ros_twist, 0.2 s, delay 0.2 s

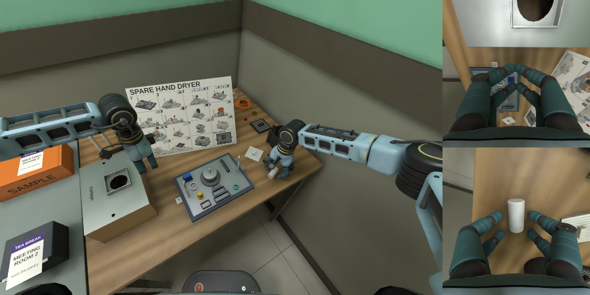R 523 -225 839, 0 0 -100, 65 76 0, 40, tips 19 -28 131, 19 28 131, -19 28 131, -19 -28 131. L 444 239 982, -1 0 -100, 87 50 -1, 0, tips 19 5 130, 19 -8 131, -19 -6 130, -19 7 130. Base. Camera 131 1 1462, 63 0 -78, 1 -100 0

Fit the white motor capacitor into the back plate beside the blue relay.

right_twist: {linear: {x: 0.000, y: 0.000, z: 0.000}, angular: {x: 0.00, y: 0.00, z: 0.00}}
right_gripper: {position: 0.016}
right_thumb: {thumb_x: 0.000, thumb_y: 0.038, thumb_z: 0.000}
right_index: {index_x: 0.000, index_y: -0.035, index_z: 0.000}
right_middle: {middle_x: 0.000, middle_y: -0.037, middle_z: 0.000}
right_ring: {ring_x: 0.000, ring_y: 0.031, ring_z: 0.000}
left_twist: {linear: {x: 0.000, y: 0.000, z: 0.000}, angular: {x: 0.00, y: 0.00, z: 0.00}}
left_gripper: {position: 0.000}
left_thumb: {thumb_x: 0.000, thumb_y: 0.000, thumb_z: 0.000}
left_index: {index_x: 0.000, index_y: 0.000, index_z: 0.000}
left_middle: {middle_x: 0.000, middle_y: 0.000, middle_z: 0.000}
left_ring: {ring_x: 0.000, ring_y: 0.000, ring_z: 0.000}
cmd_vel: {linear: {x: 0.000, y: 0.000}, angular: {z: 0.00}}
